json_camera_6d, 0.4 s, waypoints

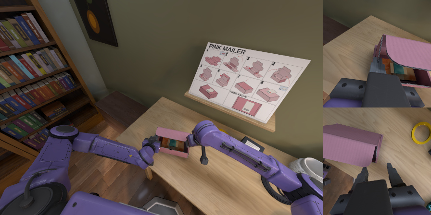R 169 190 589, 1 46 89, 99 -16 6, 56. L -34 192 711, 23 -20 95, 97 16 -20, 2. Base. Camera 768, 0 -70 -71
{"right": {"position": [0.169, 0.190, 0.589], "rotation": [-0.169, -0.874, 0.456, 0.986, -0.156, 0.065], "gripper": 0.056}, "left": {"position": [-0.034, 0.192, 0.711], "rotation": [0.112, -0.966, -0.232, 0.967, 0.160, -0.198], "gripper": 0.002}, "base": [0.000, 0.000, 0.000]}

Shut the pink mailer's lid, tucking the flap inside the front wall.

{"right": {"position": [0.117, 0.144, 0.614], "rotation": [-0.840, -0.399, 0.368, 0.538, -0.516, 0.667], "gripper": 0.057}, "left": {"position": [-0.032, 0.193, 0.711], "rotation": [0.120, -0.964, -0.238, 0.963, 0.170, -0.207], "gripper": 0.000}, "base": [0.000, 0.000, -0.001]}
